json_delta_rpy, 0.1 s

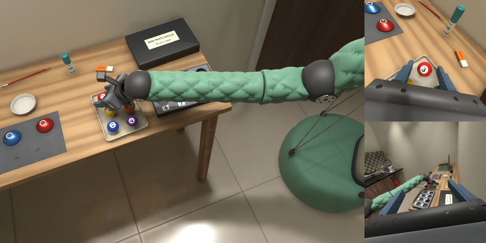R 663 14 338, 38 92 -7, 92 -38 3, 110. L 958 489 35, 75 1 -66, 1 -100 0, 60. Camera 488 901 864, 20 -45 -87, -92 -40 -1

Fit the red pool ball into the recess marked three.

{"left": {"position": {"x": 0.2, "y": 0.3, "z": 0.0}, "grip": 0.28}}
